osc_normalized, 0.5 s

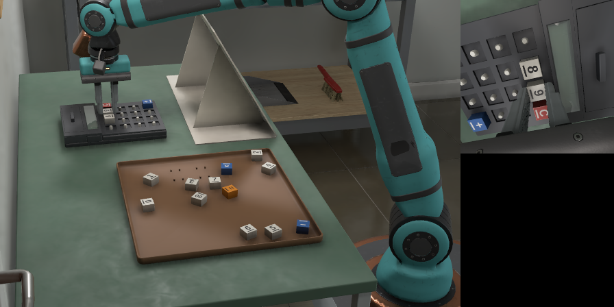R 748 -301 47, 0 0 -100, 100 4 0, 22. Base. Camera 821 1364 791, -19 -86 -46, -98 21 2

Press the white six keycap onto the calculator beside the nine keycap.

[-0.003, 0.001, 0.011, 0.000, 0.000, 0.000, 0.33, 0.000, 0.000, 0.000]
